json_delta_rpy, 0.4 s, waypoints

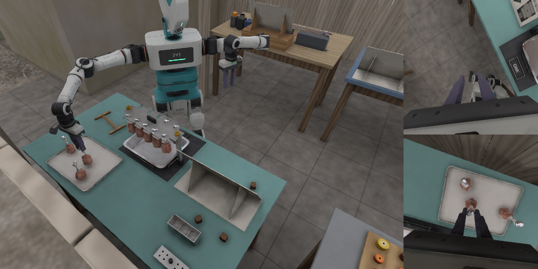R 505 -588 148, 0 0 -100, -65 -76 0, 24. L 341 269 301, 0 0 -100, 33 -94 0, 38. Base. Camera 1490 -151 1091, -70 15 -70, 22 97 -1

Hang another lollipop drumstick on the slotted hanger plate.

{"right": {"position": {"x": -19.3, "y": 41.0, "z": 91.1}, "rotation": {"roll": -1.0, "pitch": 2.6, "yaw": 3.8}, "grip": 0.15}, "left": {"position": {"x": -0.2, "y": 0.3, "z": 0.0}, "rotation": {"roll": 0.0, "pitch": 0.0, "yaw": 0.1}}}
